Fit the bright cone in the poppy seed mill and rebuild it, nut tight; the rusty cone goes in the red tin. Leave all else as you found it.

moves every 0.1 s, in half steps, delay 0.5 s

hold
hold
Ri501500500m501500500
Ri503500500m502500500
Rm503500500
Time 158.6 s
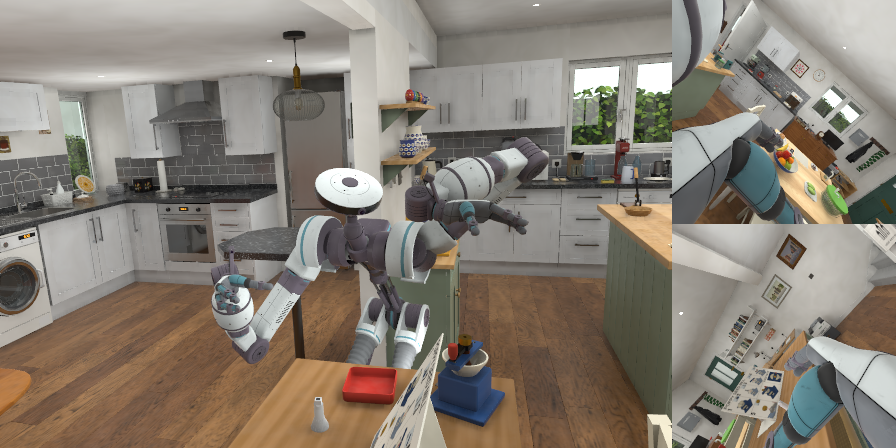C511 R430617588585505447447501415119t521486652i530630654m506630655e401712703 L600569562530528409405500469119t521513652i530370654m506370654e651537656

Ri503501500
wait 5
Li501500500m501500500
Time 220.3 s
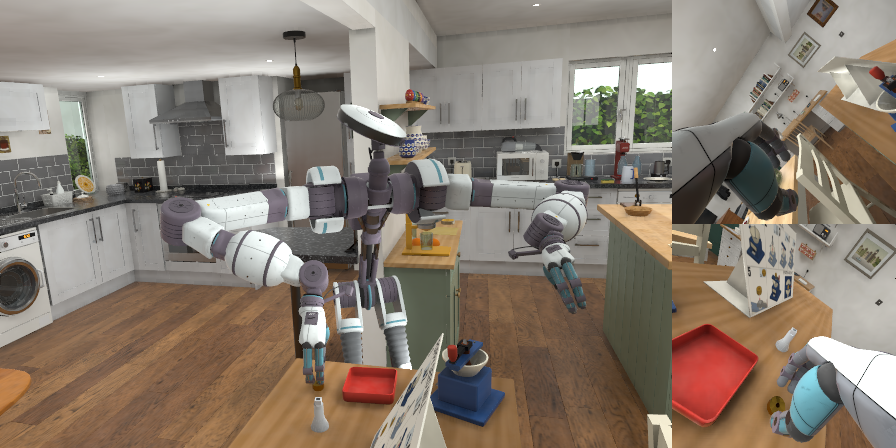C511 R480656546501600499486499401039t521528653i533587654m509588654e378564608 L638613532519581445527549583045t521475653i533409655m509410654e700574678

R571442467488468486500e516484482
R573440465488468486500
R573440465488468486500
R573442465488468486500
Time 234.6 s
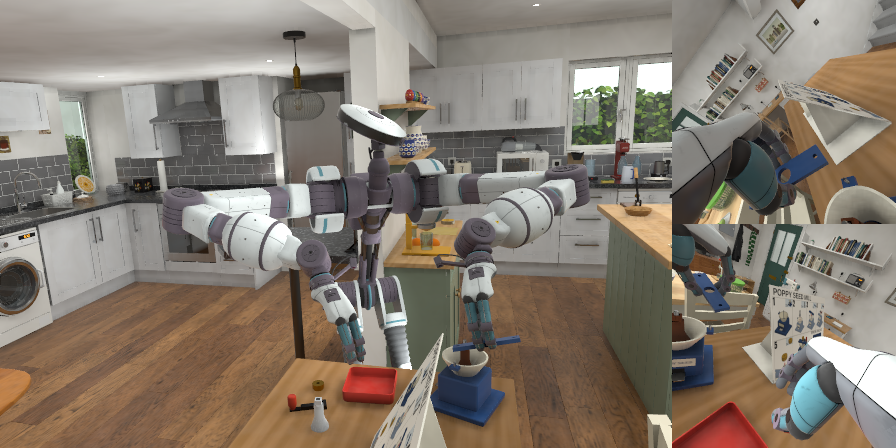C511 R507632524521597491522487403031t522532653i534583654m509583654e386555598 L577619501515593467534527590031t521467653i533416654m509416654e667553613

R607482500501492508500e596468428 L514498466487534490500e492472499
R607492500506492519500e619458424 L513502465487534490500e479454489
R605494497509494527500e634448428 L513498465487532488500e470438484
R599500499508494529500e639450439 L512500469487530488500e464434481
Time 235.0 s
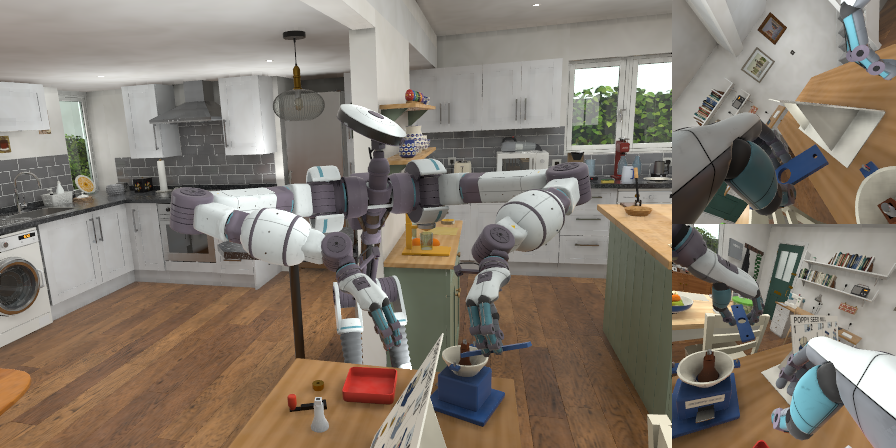C511 R528625524530595489525482405031t522532653i534583654m509583654e398553586 L580619493514588455558530576031t521467653i533416654m509416654e668551614

R589504499509496527500e631456452 L514500472489528491500
R566502500507496523500 L511498477493522493500
R544498500504496517500 L506494485495516495500
R522498501 L501498494
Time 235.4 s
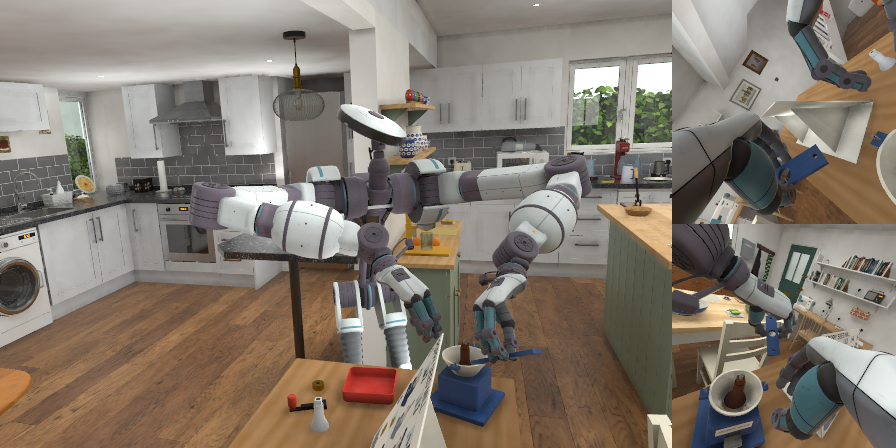C511 R554622524518598494533489406031t522532653i534583654m509583654e423544570 L582618484507581442580530553031t521467653i533416654m509416654e664542612

R506498501
L498498502m500507498
hold
hold
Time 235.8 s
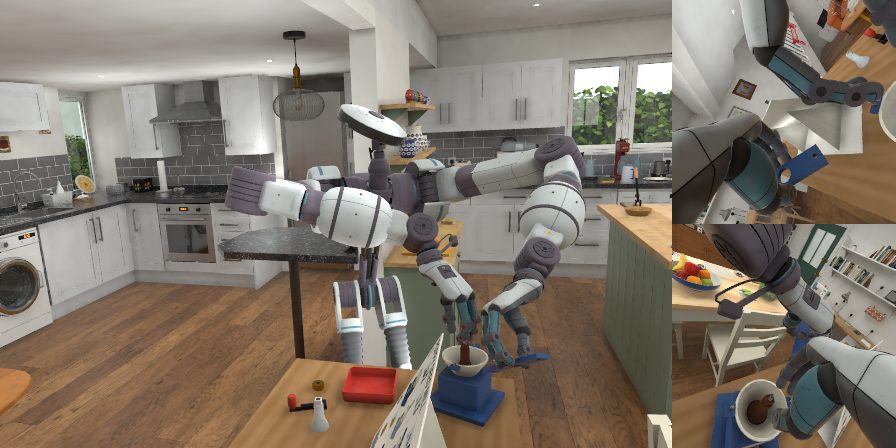C511 R568623524502600500536499407031t522532653i534583654m509583654e446537562 L585618478501577437588529537031t521467653i533416654m509416654e657532608

hold
R500514500
R500530500
R500544500500500502500
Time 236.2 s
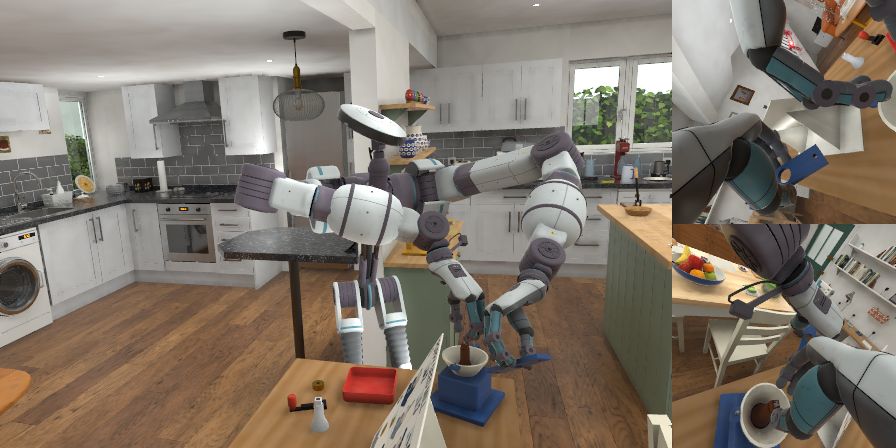C511 R569623524500600500537500407031t522532653i534583654m509583654e447537562 L584618478501577436589528535031t521467653i533416654m509416654e656532608

R500550500
R500544500
R500530502
R500514502
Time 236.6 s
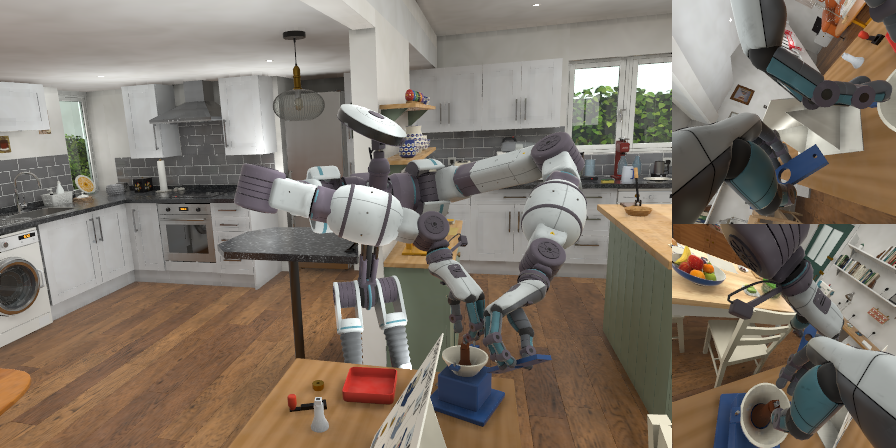C511 R569625524500600500537500407031t522532653i534583654m509583654e448539562 L585618478501577436589528535031t521467653i534416654m509416654e656532608

hold
R500500500
hold
Rt500501500i499499500m500499500
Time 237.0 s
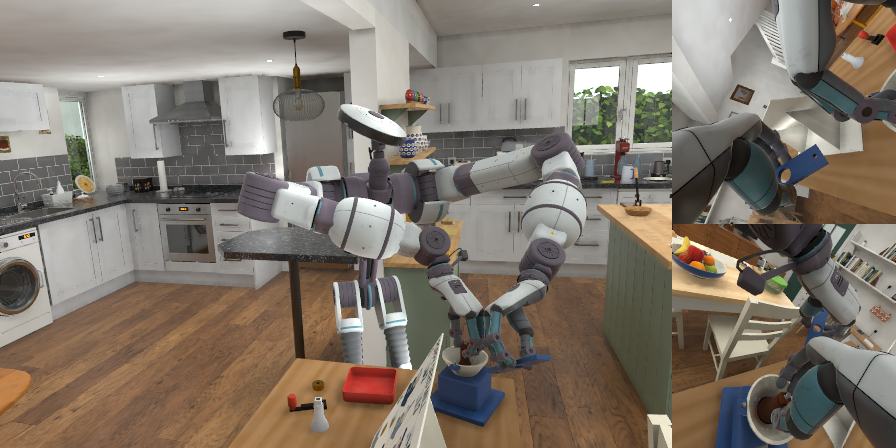C511 R569634524499600500537501407031t522532653i534583654m509583654e449544560 L585618478501577436589528535031t521467653i534416654m509416654e656532608

Rt500504500i499496500m500496500
R500500500498502500500t500504500
Rt500504500i500496500m500496500
R500500502500500500500t500503500i500496500m500496500
Rt500503500i500496500m500496500
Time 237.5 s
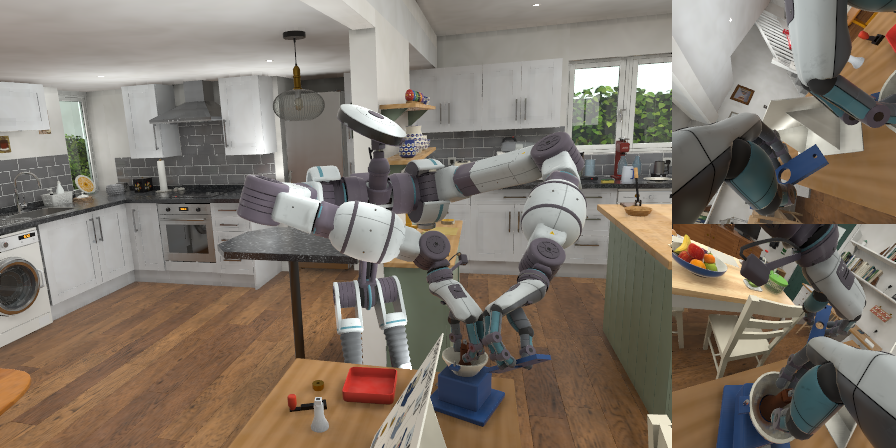C511 R569636524500600500537500407030t522533653i534583654m509583654e449545560 L585618478501577436589528535031t521467653i534416654m509416654e656532608

Rt500503500i500496500m500496500
Rt499503500i500496500m500496500
Rt499499500i501500500m500496500
Ri500501500m500496500
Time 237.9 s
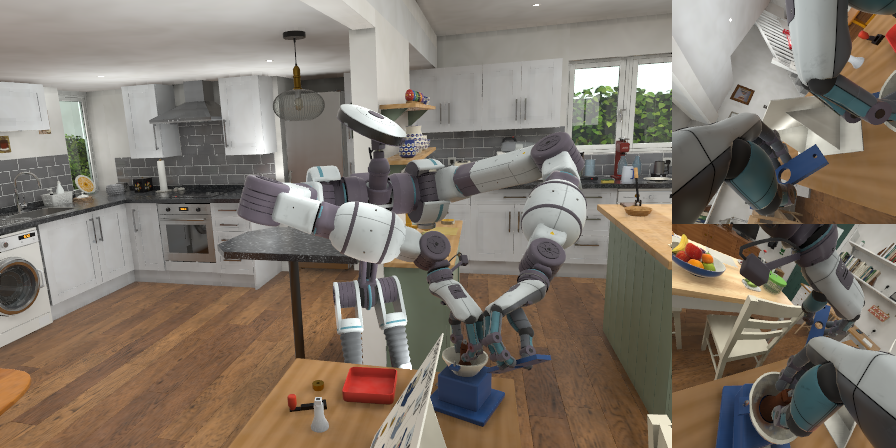C511 R569636524500600500536500407021t522537653i533578654m509578654e449545560 L585618478501577436589528535031t521467653i534416654m509416654e656532608

Rt500506499i499497499m500499499
Rt501512497i499494498m499497498
Rt501509498i500496499m499499499
Rt501508498i500496499m500498499
Rt501509498i499495499m500497499
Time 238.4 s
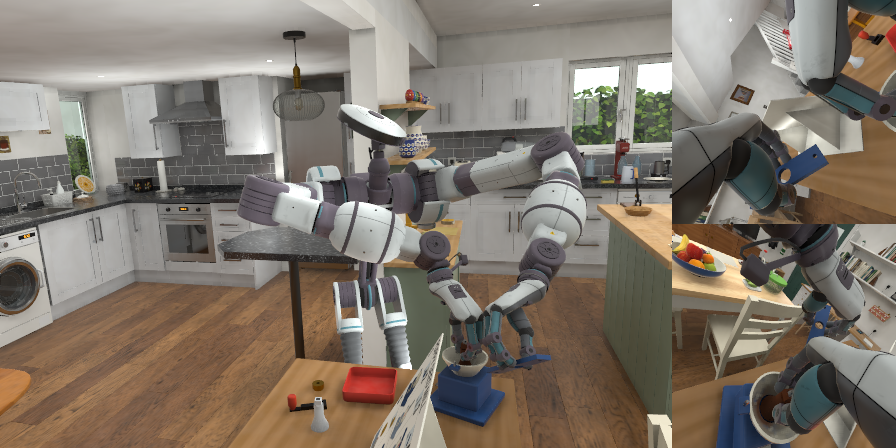C511 R569635524500600500536500407016t521538653i534575655m509574654e449545560 L585618478501577436589528535031t521467653i534416654m509416654e656532608

R500498500t501510497
Rt501511497i499494498m500496498
Rm500495498
R500498500
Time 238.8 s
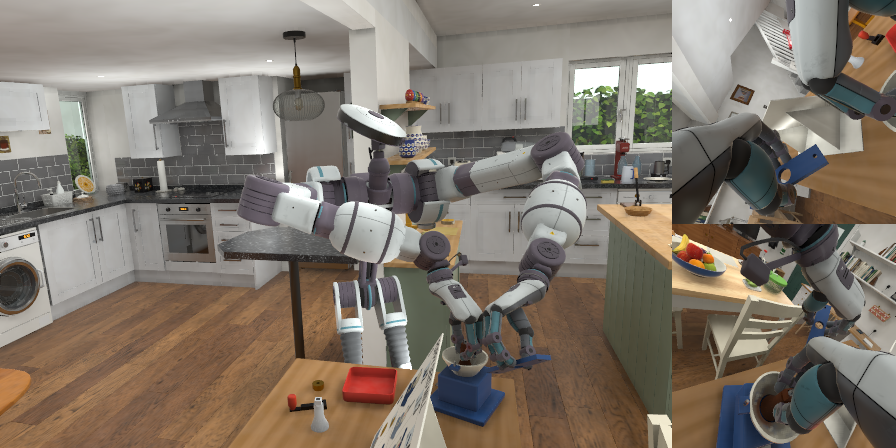C511 R569636524500600500536500407013t521540653i534574654m509573654e449545560 L585618478501577436589528535031t521467653i534416654m509416654e656532608

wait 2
R500490500
R500482502
R500468502t502512497e495476505
R500458500t502513496i498493498e495468507
R500444500t502515496i498492498m499494498
R500438500t502516495
R500436500i498491497
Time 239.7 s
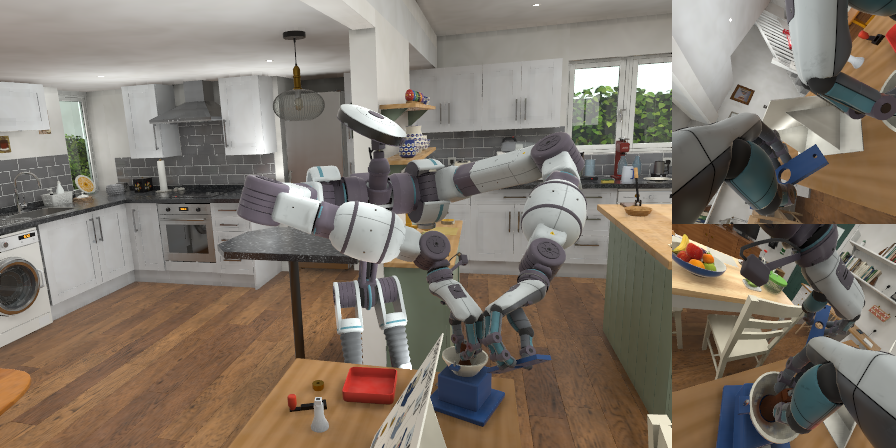C511 R569635524500600500536500407012t521541653i534574654m509572654e449544560 L585618478501577436589528535031t521467653i534416654m509416654e656532608

R500436500m500494497
R500434500
R496438503500500498500
R474452511497502492500e460482517
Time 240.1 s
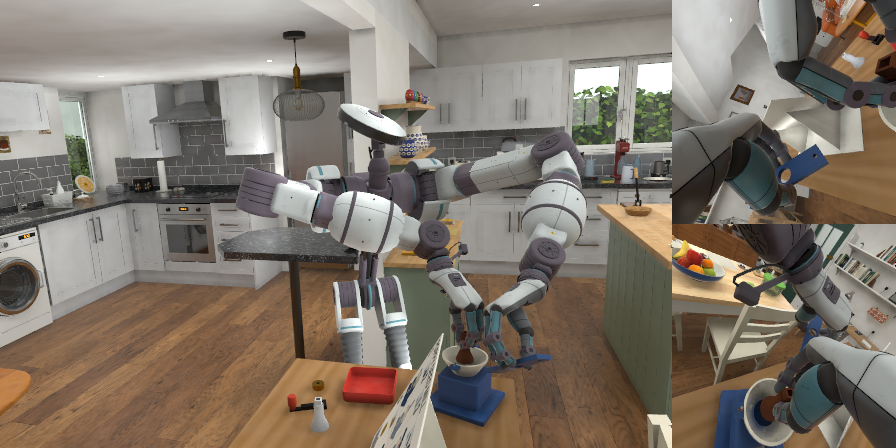C511 R569625524500600499536499407011t522541653i534574655m509572654e448537562 L585618478501577436589528535031t521467653i534416654m509416654e656531608

R449468518496504483500e426498527
R422486524495508475500e389524536
R405498530494510469500e367542547
R399512533494510471500
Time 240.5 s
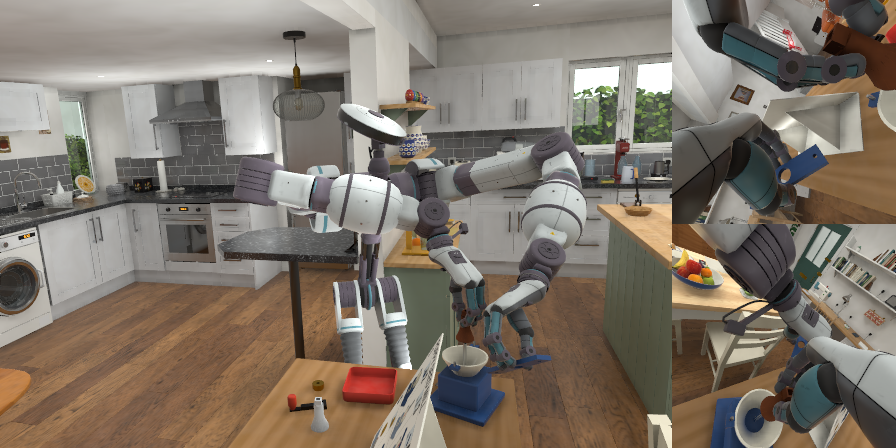C511 R569611524500600499536500407011t522542653i534574655m509572654e445531564 L585618478501577436589528535031t521467653i534416654m509416654e656532608

R403524534495510477500
R411538531498512488500
R420554528502512498500t500514496e430538545
R430566523507510509500e460524529
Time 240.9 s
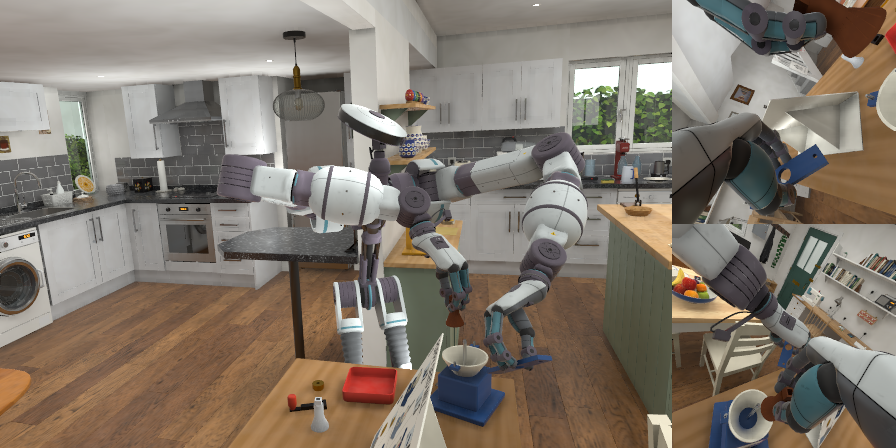C511 R558606528514599495531491405011t522542653i534574655m509572654e423535572 L585619478501577436589528535031t521467653i534416654m509416654e656532608

R439572520508510517500e484518512
R443578519509512521500e494516501
R445578517511512524500e503514494
R450572516509510523500e509512491 Lt502483496i499509498
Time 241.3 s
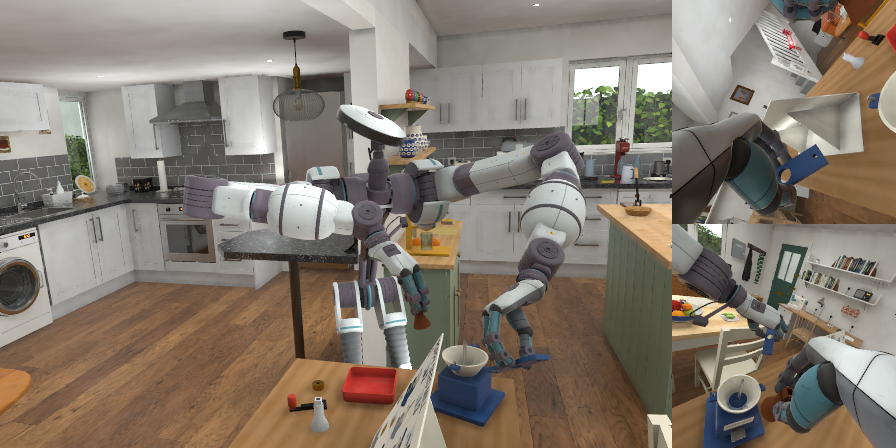C511 R537612535527596490521484404011t522542653i534574655m509572654e401546584 L584618478501577436589528535031t521467653i534416654m509416654e656532608

R454566516507508521500e511512491
R464550514506506517500e507508493
R477536509505504511500e509508493
R487516504503504506500e507502495
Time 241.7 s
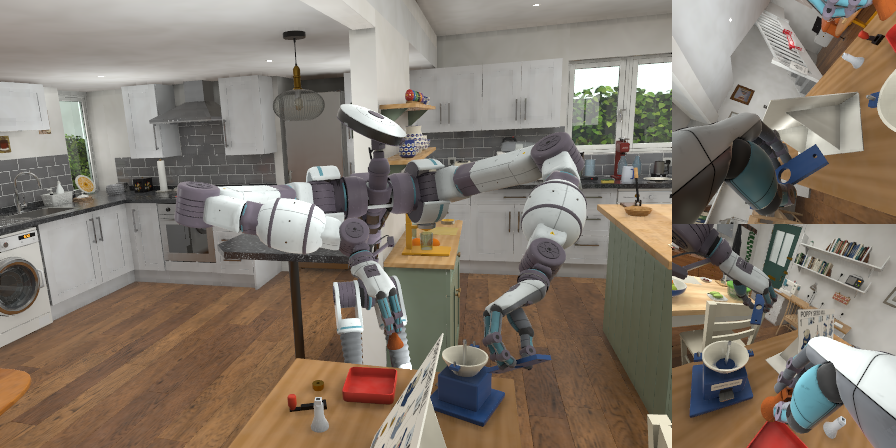C511 R523629539515599494515492401011t522541653i534574655m509572654e399551586 L585618478501577436589528535031t521467653i534416654m509416654e656532608

Re506498497
hold
hold
R502514500
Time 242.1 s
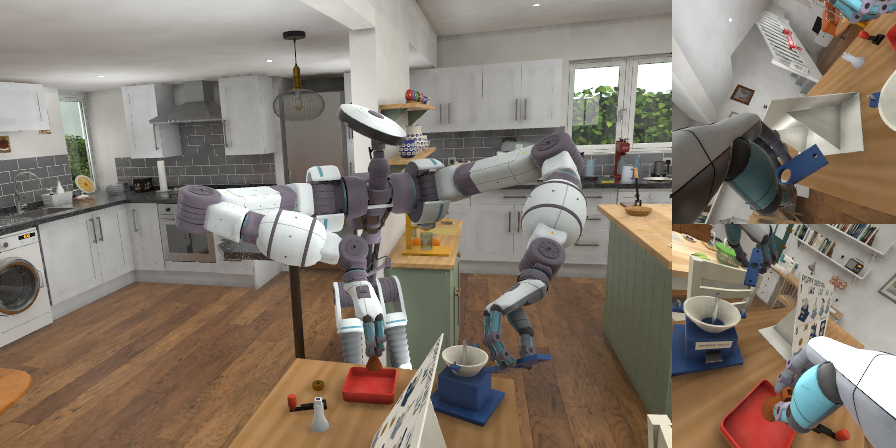C511 R513642542502600499510499400011t522541653i534574655m509572654e400553584 L585618478501577436589528535031t522467653i534416654m509416654e656532608

R502532498
R500544500
R500544500
R500538502
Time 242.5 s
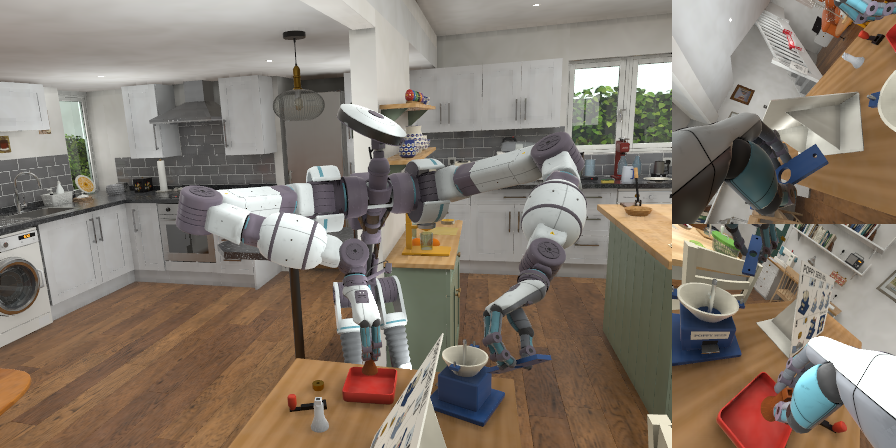C511 R513643543500600500508500400011t522541653i534574655m509572654e400553584 L585618478501577436589528535031t522467653i534416654m509416654e656532608

R500526502e505508495
R500510500
R500500500
hold
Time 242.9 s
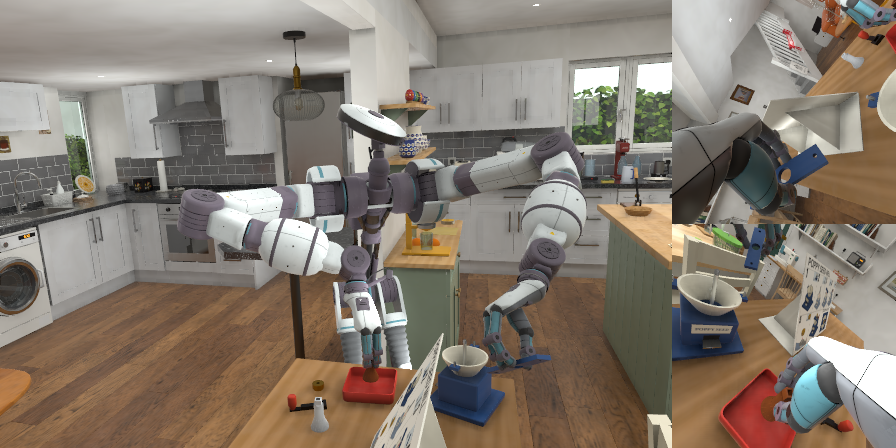C511 R513651542500600500508500400011t522541653i534574655m509572654e402558582 L585618478501577436589528535031t522467653i534416654m509416654e656532608

hold
R500500500t501511497i499493498m500496499
Rt500504499i500498499m500499499
Rt500499500i500501500m500501500
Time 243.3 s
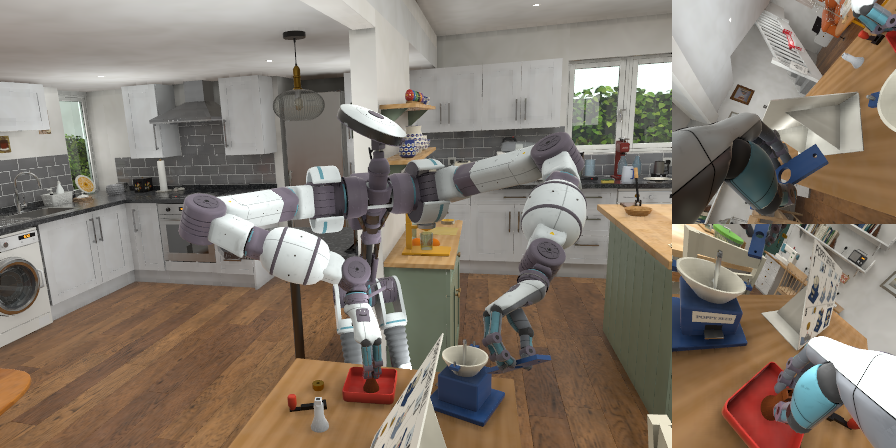C511 R513656542500600500508500400011t521541653i533574655m509572654e403559581 L585618478501577436589528535031t522467653i534416654m509416654e656532608

hold
Ri500501500m500501500
Rt500499500i500501500m500501500
Rt500497500i500503500m500503500
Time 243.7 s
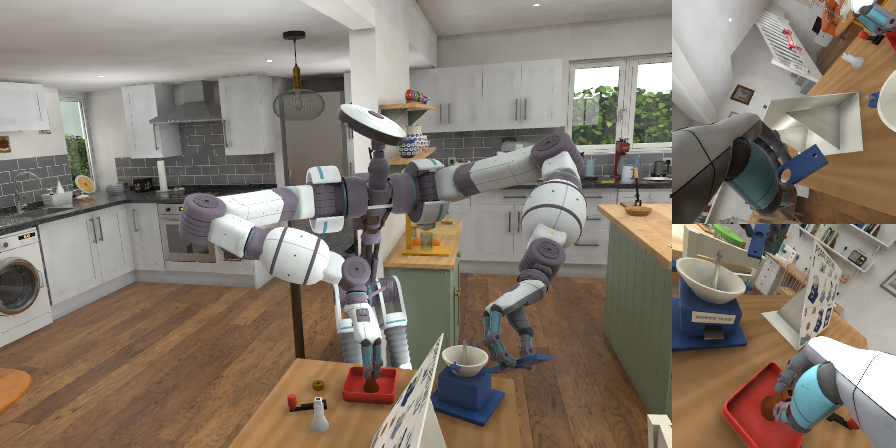C511 R513656542500600500508500400012t521541653i534574655m509572654e403559582 L585618478501577436589528535031t522467653i534416654m509416654e656532608

Rt500493500i499508500m500509500
R500494502i500507500m500510500
R500484502t500497500m500506500
R500470500
R500458500
R500448500
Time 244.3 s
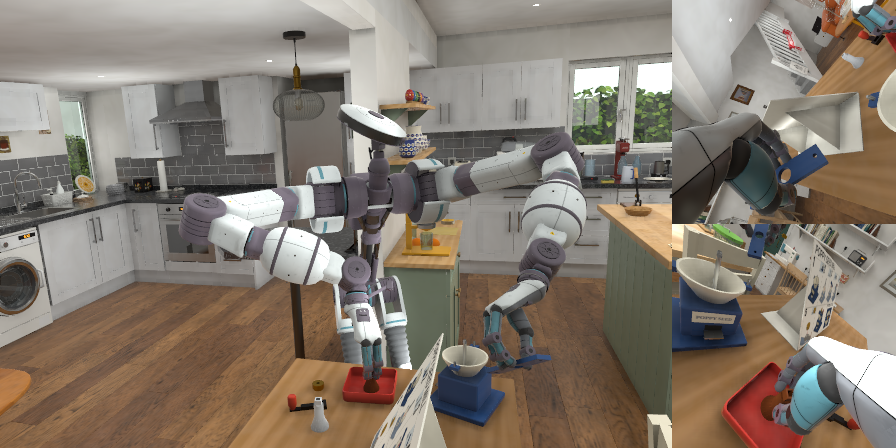C511 R513656542500600500508500400022t521536653i534579655m509577654e403559581 L585618478501577436589528535031t522467653i534416654m509416654e656532608

R496442498
R484452484497506494500e473480525
R468466468492512485500e459498539
R452484453489518478500e447518550
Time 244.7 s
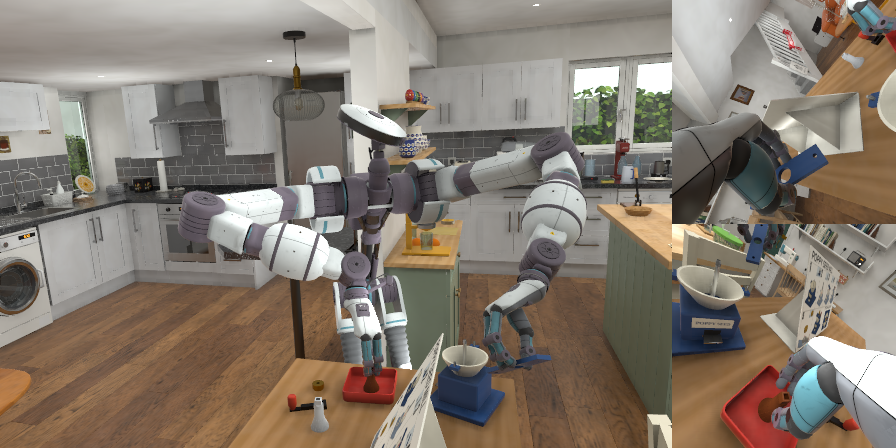C511 R513650542500600500508500400030t521533653i534583655m509583654e401556583 L585618478501577436589528535031t522467653i534416654m509416654e656532608

R441498444489524474500e445526553
R434506433491528479500
R431506425494530487500
R433510423502530500500
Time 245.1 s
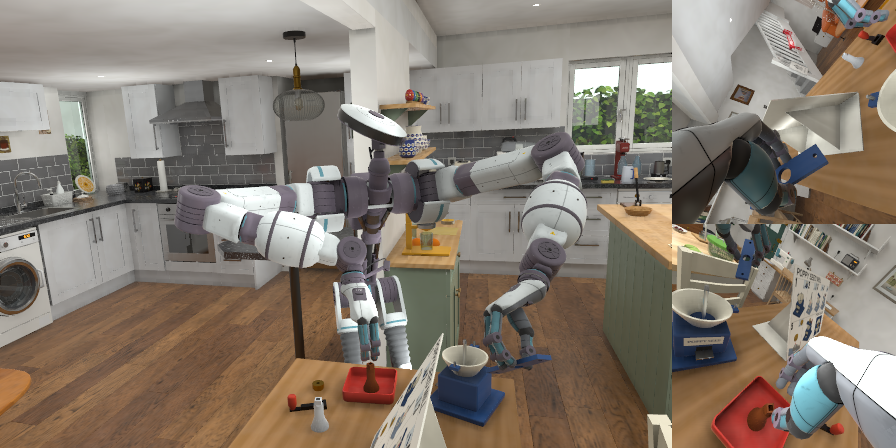C511 R509639537507600496502495400030t521533653i534583655m509583654e396553588 L585618478501577436589528535031t522467653i534416654m509416654e656532608

R441512424510528513500
R450514431514526520500e540480459
R457514442515522522500e542478457
R467508457512516518500e535484466
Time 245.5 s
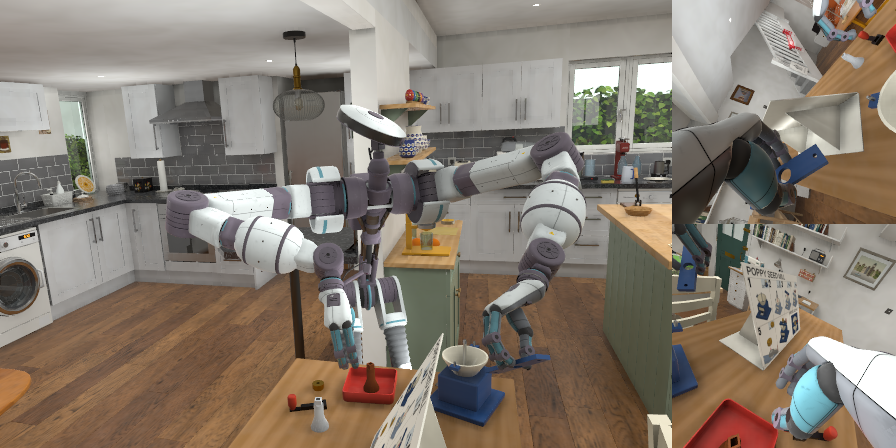C511 R496640524518598488483491402030t521533653i534583655m509583654e386558597 L584618478501577436589528535031t522467653i534416654m509416654e656532608

R477506473508512513500
R490500487505506509500
R498502498
hold
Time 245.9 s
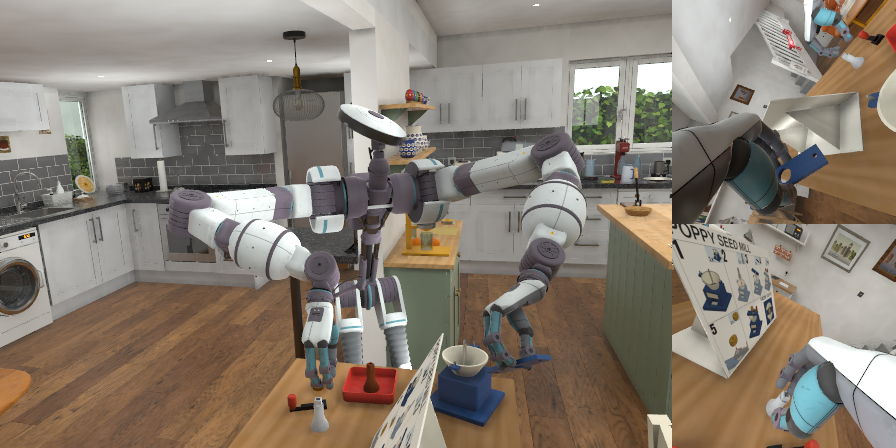C511 R484643509505600495465498406030t521533653i534583655m509583654e393555591 L585618478501577436589528535031t522467653i534416654m509416654e656531608

R500500500
R500502500
R500514500
R500530500
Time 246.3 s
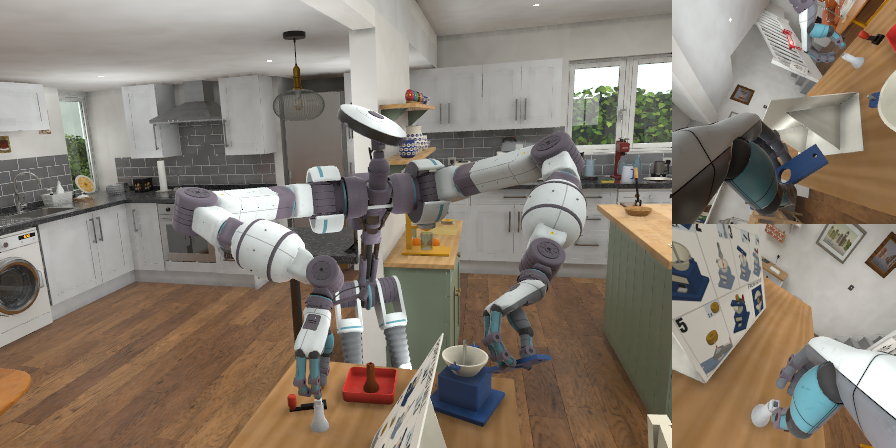C511 R481644506499600500460500408030t521533653i534583655m509583654e396554587 L584618478501577436589528535031t522467653i534416654m509416654e656532608

R498544500 Lt500483495m500507498
R500550498
R500544500
R500530500
R500514502
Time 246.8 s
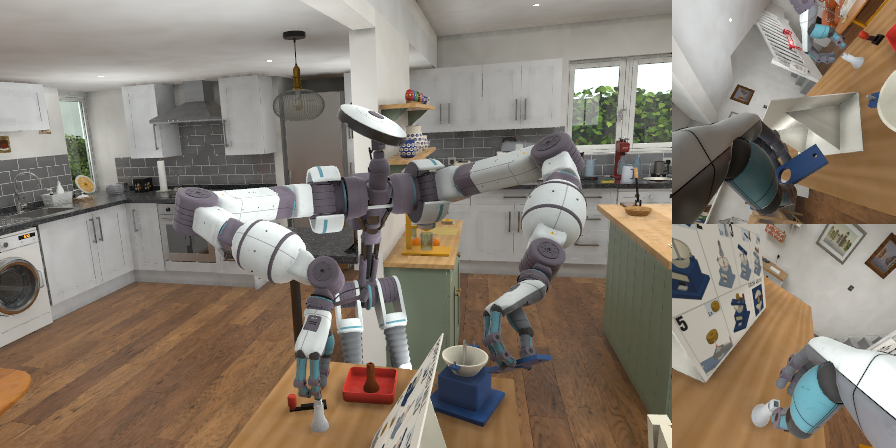C511 R481646506499600500460499408030t521533653i534583655m509583654e397556587 L585618478501577436589528535031t522467653i534416654m509416654e656532608

hold
hold
hold
Rt500503500i500498500
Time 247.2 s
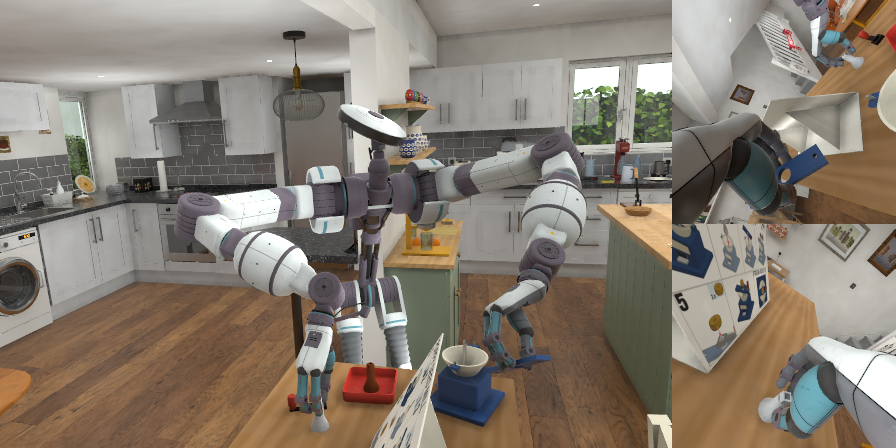C511 R481656505499600500460500408030t521533653i534583655m509583654e398560585 L585618478501577436589528535031t521467653i534416654m510415655e656532608

Rt500506500i500495500m500496501
Ri500495500
Rt500505500i500494500m500496500
Rt500504500i500494500m500494500
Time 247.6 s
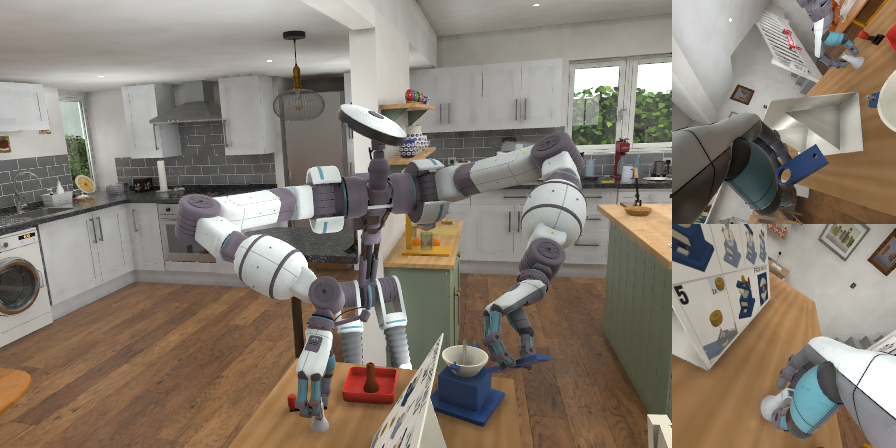C511 R481657505499600500460499408030t521533653i534583655m509583654e398560585 L585618478501577436589528535031t521467653i534416654m510415655e656532608

Rt500504500i500494500
Rt500499500i500494500m500495500
Ri500499500m500494500
Rt500504499i499497499m500498499
R500500500t501512497i499495498m500497498 Lt502484496m499508498
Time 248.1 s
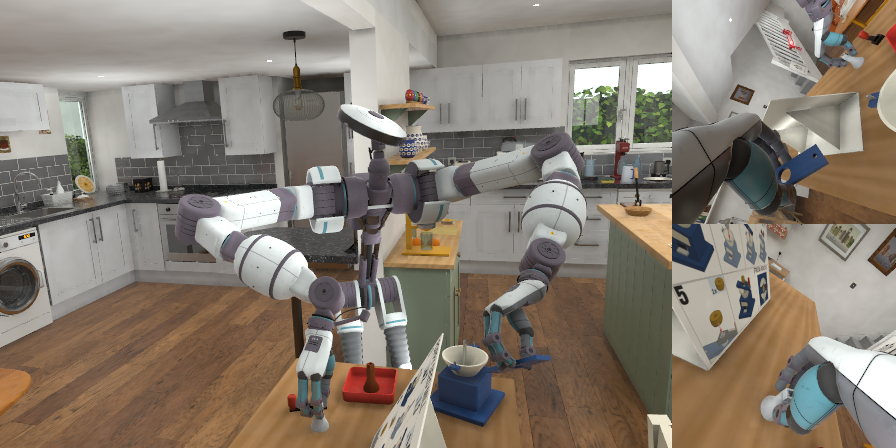C511 R481657505499600500460499408019t521539653i534577655m509579655e398560585 L585618478501577436589528535031t521467653i534416654m510415655e656532608

Rt501515496i499494498m500497497
hold
Rm500495498
R500492500t502512497i498494498
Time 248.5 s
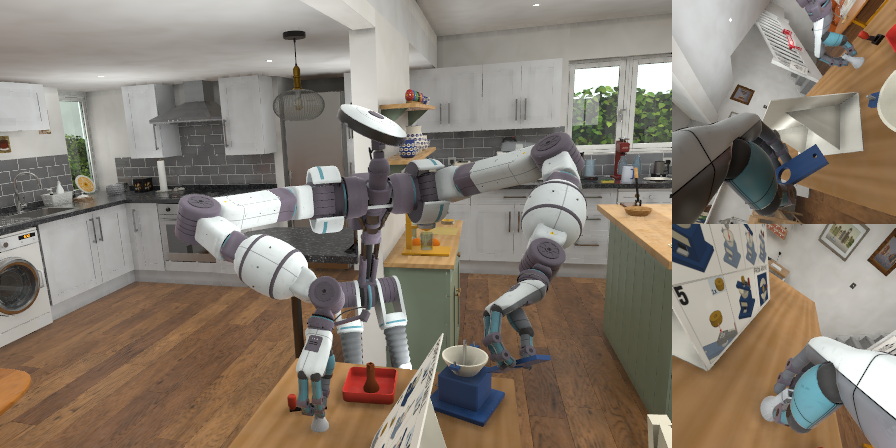C511 R481657505499600500460499408014t521538654i534573655m509573655e398560585 L585618478501577436589528535031t521467653i534416654m510415655e656532608

R500484500e496488503
R500470500e498482504
R502456502e491480509
R516446504498494498500t502514496i499492497e495480507
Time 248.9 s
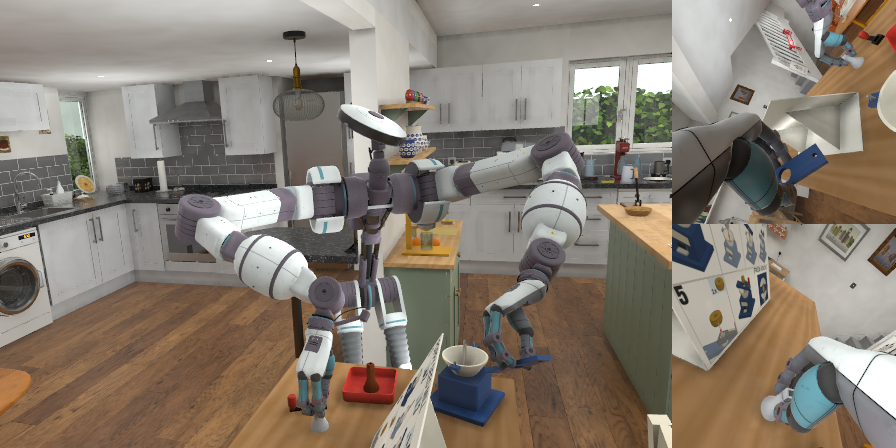C511 R481657505499600500460499408012t521541653i534573655m509574654e398560585 L585618478501577436589528535031t522467653i534416654m509416655e656532608

R533446510495488495500t502515495i499491497m499494497e495482507
R557444515493480491500t503517495m499493497e493484507
R572444519492474487500i498491497e493488507
R582442521490470487500e498488504
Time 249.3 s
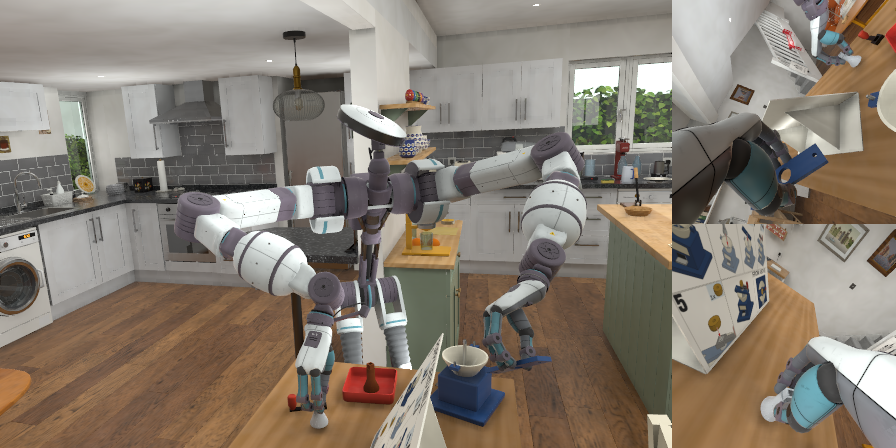C511 R481651505499600500460499408012t521541653i534573655m509574654e397557586 L585618478501577436589528535031t522467653i534416654m509416655e656531608

R584436519488470486500i498490497e500486502 L500490500498500500500
R584442523490470485500e502488500
R584440521490470485500e500490500
R584440521488468484500e506492497
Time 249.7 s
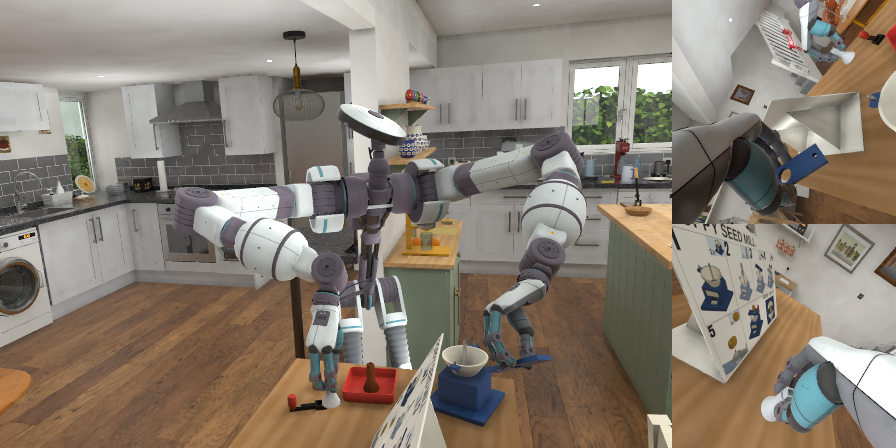C511 R492640508506600495473497404010t521542653i534573655m508573654e396554587 L585619478501577436589528535031t522467653i534416654m509416655e656532608

R584444521488468484500e507494495
R586442519490468487500e513488490 Lt500484496
R588444519491468489500e524484483
R594452520495468495500e538478473
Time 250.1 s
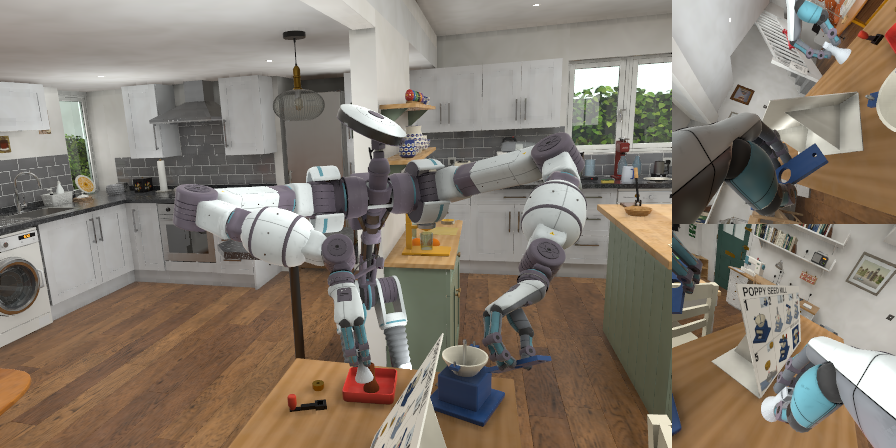C511 R511626512517598489495490401010t521542653i535573655m508573654e397551587 L585618478501577436589528535031t522467653i534416654m509416655e656532608

R598464521498468504500e557470461
R596476518500470512500e574456455
R592484518501472520500e589450453
R587494517503476525500e599448454
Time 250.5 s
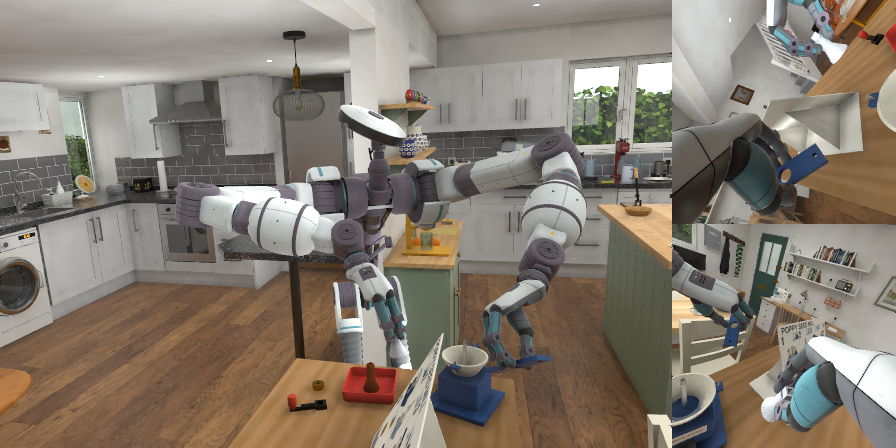C511 R530615516528595487517482403010t521542653i535573655m508573654e401548584 L584618478501577436589528535031t522467653i534416654m509416655e656532608

R583496517505478527500i497489496m500495498e602452457
R575500516505480527500e602460463
R567502513503482523500e592464473 Le500498500
R545512508502486514500e565480482
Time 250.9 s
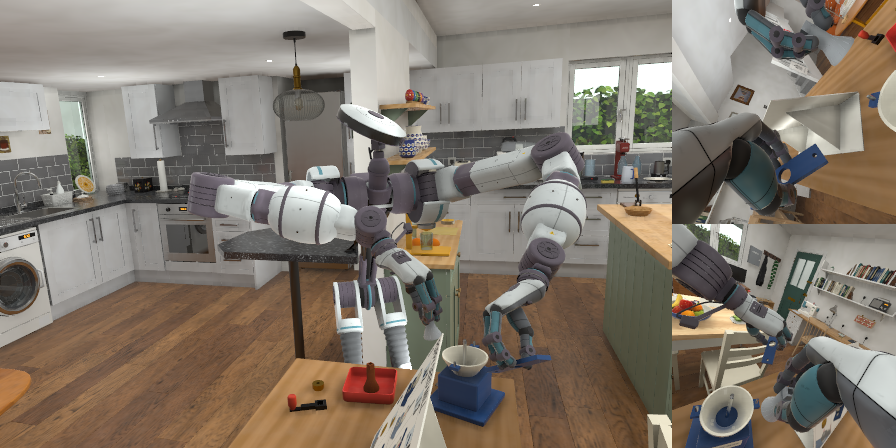C511 R551610521522597493540484410010t521542653i535573655m508573654e416539575 L585618478501577436589528535031t522467653i534416654m509416655e656532608

R523524507501492508500
R508510501500498502500
hold
hold
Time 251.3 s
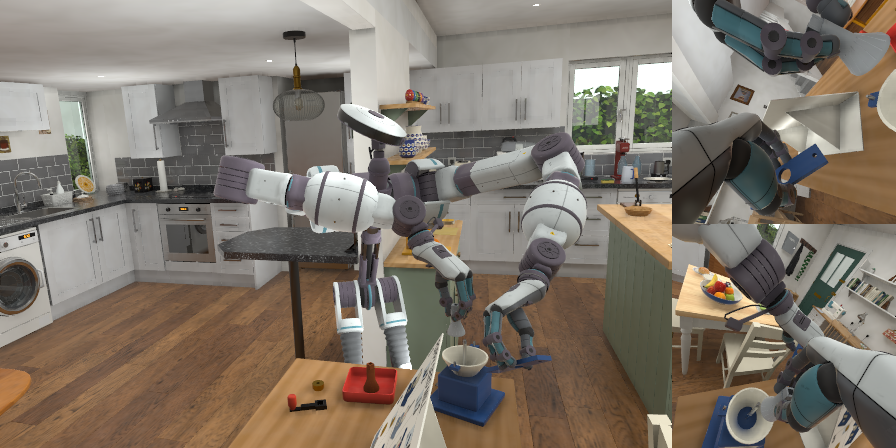C511 R567610524503600498556497417010t521542653i534574655m508573654e438530567 L585618478501577436589528535031t522467653i534416654m509416655e656531608

hold
R496502501497506494500
R494506503495510489500
R494512503497508492500
